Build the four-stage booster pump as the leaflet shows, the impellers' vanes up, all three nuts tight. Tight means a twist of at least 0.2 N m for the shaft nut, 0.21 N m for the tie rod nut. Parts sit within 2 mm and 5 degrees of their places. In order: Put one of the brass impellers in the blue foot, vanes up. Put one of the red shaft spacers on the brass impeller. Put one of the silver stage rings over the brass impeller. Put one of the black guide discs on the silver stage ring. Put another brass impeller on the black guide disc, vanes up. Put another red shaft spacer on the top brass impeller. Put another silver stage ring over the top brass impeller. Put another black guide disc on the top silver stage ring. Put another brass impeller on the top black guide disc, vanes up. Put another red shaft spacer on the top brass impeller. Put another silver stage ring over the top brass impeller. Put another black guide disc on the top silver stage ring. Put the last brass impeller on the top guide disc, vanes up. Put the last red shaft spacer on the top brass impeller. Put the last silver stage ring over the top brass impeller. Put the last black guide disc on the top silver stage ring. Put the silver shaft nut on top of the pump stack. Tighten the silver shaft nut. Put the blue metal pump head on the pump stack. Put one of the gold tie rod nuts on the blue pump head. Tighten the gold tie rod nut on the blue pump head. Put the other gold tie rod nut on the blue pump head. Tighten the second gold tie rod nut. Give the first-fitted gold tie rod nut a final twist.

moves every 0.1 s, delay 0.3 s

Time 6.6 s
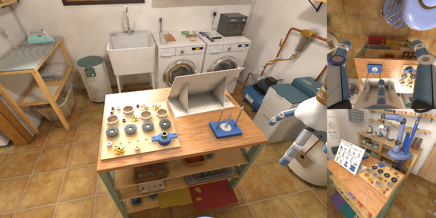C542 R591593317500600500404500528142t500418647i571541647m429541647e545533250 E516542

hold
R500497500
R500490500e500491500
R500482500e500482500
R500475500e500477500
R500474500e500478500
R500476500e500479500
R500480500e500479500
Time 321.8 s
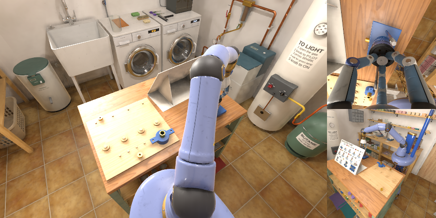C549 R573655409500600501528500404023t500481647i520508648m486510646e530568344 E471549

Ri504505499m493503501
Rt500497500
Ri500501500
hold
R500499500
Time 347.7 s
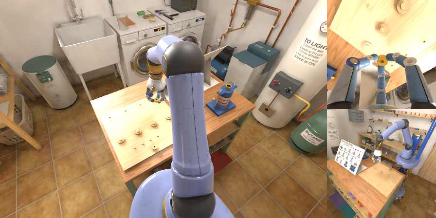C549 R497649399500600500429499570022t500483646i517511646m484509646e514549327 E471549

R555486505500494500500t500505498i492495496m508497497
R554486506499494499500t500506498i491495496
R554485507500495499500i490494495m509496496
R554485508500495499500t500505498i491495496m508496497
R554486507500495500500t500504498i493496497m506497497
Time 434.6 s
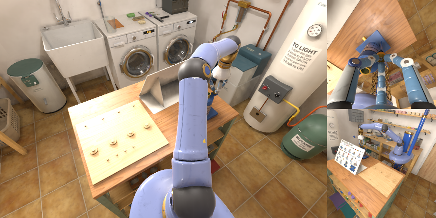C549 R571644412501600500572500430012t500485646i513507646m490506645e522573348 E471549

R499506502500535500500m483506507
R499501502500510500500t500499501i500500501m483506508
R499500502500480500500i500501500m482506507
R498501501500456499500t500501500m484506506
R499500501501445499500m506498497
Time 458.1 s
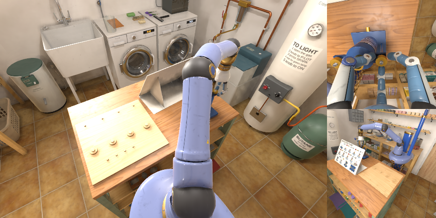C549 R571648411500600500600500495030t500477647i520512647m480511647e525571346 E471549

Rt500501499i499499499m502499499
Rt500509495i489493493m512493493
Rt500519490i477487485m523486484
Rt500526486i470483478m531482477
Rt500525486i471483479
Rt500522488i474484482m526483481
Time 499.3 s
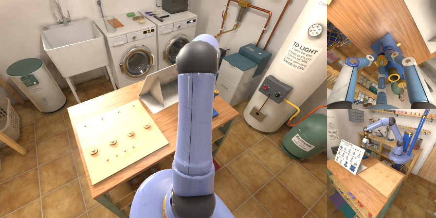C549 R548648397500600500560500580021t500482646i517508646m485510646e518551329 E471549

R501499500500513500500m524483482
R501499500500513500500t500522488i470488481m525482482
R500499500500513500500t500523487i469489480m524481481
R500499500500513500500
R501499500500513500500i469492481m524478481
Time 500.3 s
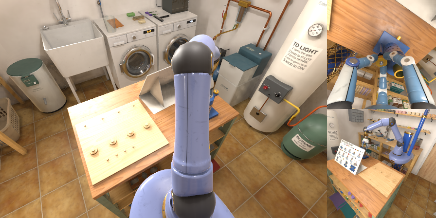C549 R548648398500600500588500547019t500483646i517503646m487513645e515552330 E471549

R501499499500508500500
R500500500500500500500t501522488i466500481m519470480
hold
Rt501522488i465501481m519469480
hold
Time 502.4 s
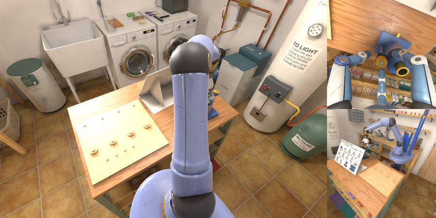C549 R548648398500600500593500536059t500463646i533518646m469519646e515552331 E471549

R500492499
R500480499
R496467498500499500500
R490459495500497500500
R478463490500491500500
R465475484500485500500
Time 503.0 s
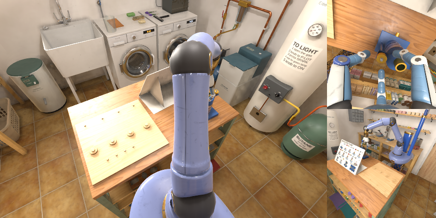C549 R547640397500600501593500536060t500462646i533519647m467519646e514550328 E471549

R456485481499481500500
R453489480499480500500
R453491480499480500500
R453491479499480500500
R453491479499480500500
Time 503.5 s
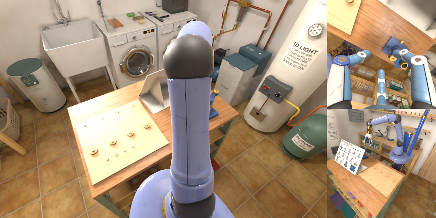C549 R529628390500600501581500559060t500462646i533519647m467519646e510541314 E471549

R453491479500480500500
R454491479500481500500
R454491479499481500500
R454491480499481500500
R453491480499481501500
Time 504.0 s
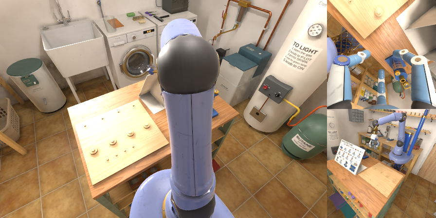C549 R504623379500600501554499584060t500462646i533519647m467519646e508536301 E471549

R460493482499483501500
R469494486499487501500
R481496492500492500500
hold
R499500499
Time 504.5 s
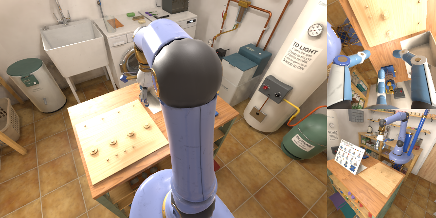C549 R483619370500600500526500597060t500462646i533519647m467519646e507534295 E471549

R501500500499500501500
hold
R500500500500500500500
hold
hold
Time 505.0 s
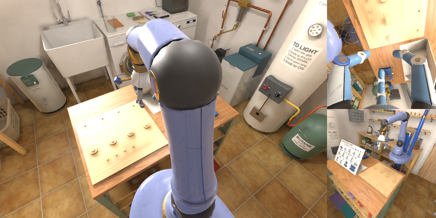C549 R481619369500600500523500597060t500462646i533519647m467519646e506534294 E471549

hold
hold
hold
hold
hold
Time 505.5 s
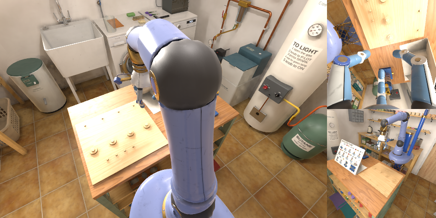C549 R481619369500600500523500597060t500462646i533519647m467519646e506534294 E471549

hold
hold
hold
hold
hold
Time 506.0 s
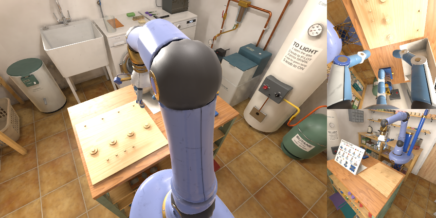C549 R481619369500600500523500597060t500462646i533519647m467519646e506534294 E471549

done
